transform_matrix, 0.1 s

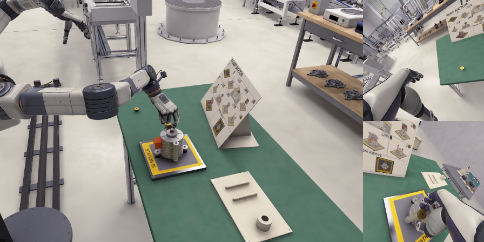R 580 -458 995, 0 0 -100, 22 -98 0, 33, tips 15 23 124, 24 70 125, 6 71 125, -10 41 59, -22 41 53. L 495 86 1226, 0 0 -100, -100 0 0, 96, tips 15 12 123, 21 -106 124, 4 -106 125, -13 -107 122, -28 -104 102. Camera -128 -1220 1714, 60 58 -56, 71 -70 4
right matrix: 0.975 0.221 -0.004 0.580 0.221 -0.975 0.000 -0.458 -0.003 -0.001 -1.000 0.995; gripper: 0.033; thumb: 0.015 0.023 0.124; index: 0.024 0.070 0.125; middle: 0.006 0.071 0.125; ring: -0.010 0.041 0.059; little: -0.022 0.041 0.053
left matrix: 0.001 -1.000 0.000 0.495 -1.000 -0.001 -0.002 0.086 0.002 0.000 -1.000 1.226; gripper: 0.096; thumb: 0.015 0.012 0.123; index: 0.021 -0.106 0.124; middle: 0.004 -0.106 0.125; ring: -0.013 -0.107 0.122; little: -0.028 -0.104 0.102

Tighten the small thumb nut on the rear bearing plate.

right matrix: 0.757 0.653 -0.003 0.580 0.653 -0.757 -0.001 -0.459 -0.003 -0.001 -1.000 0.995; thumb: 0.015 0.024 0.124; index: 0.024 0.072 0.125; middle: 0.007 0.071 0.125; ring: -0.010 0.040 0.064; little: -0.022 0.040 0.056
left matrix: 0.002 -1.000 -0.001 0.496 -1.000 -0.002 -0.001 0.086 0.001 0.001 -1.000 1.226
